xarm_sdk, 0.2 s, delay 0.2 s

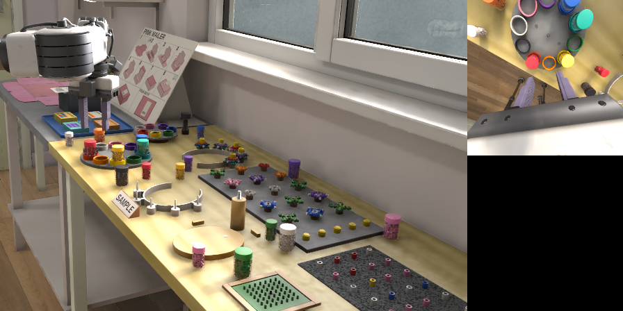R 676 -66 106, 0 0 -100, 42 -91 0, 44. Base. Camera -212 -1168 488, 76 57 -31, 62 -79 5
arm.set_servo_cartesian([675.7, -66.4, 106.3, -179.9, -0.3, 25.1])
arm.set_gripper_position(341)
base.move(0.0, 0.0, 0.0)

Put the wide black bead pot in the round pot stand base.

arm.set_servo_cartesian([647.6, -159.9, 104.1, -179.8, -0.1, 25.1])
